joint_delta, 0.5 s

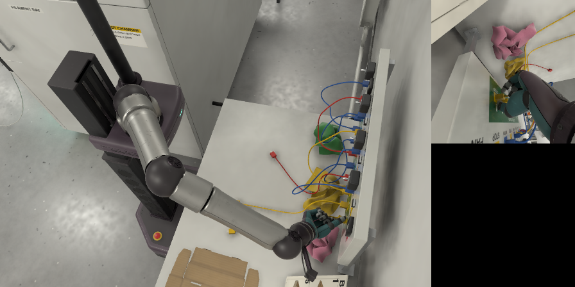R joints 46 76 41 56 12 54 112, 733 -138 207, 77 63 -12, -34 23 -91, 9, tips 13 31 123, 15 68 125, 6 44 74, -10 40 65, -21 39 59. Torso joints 806. Base. Camera 635 -531 1276, -27 45 -85, 94 30 -14

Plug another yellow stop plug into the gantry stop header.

R518506496482499527487515t507485502i500499500m500500500r500500502l500500500
